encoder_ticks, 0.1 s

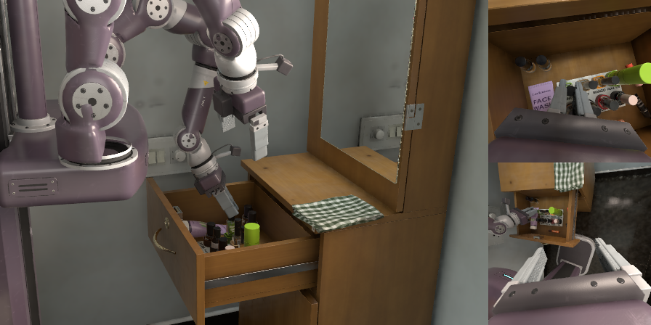R joints 4 4 2 144 47 30 113, 322 -124 943, 16 36 -92, 39 -88 -28, 94. L joints 22 54 45 100 157 47 -14, 380 246 627, 49 -12 -86, -22 -98 1, 16. Torso joints 629. Base. Camera 79 -1214 1299, 21 92 -34, 98 -21 2
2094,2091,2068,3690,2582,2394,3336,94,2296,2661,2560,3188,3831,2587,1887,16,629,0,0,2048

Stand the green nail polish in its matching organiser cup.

2094,2086,2061,3691,2570,2401,3351,94,2296,2650,2601,3148,3828,2579,1891,0,626,0,0,2048
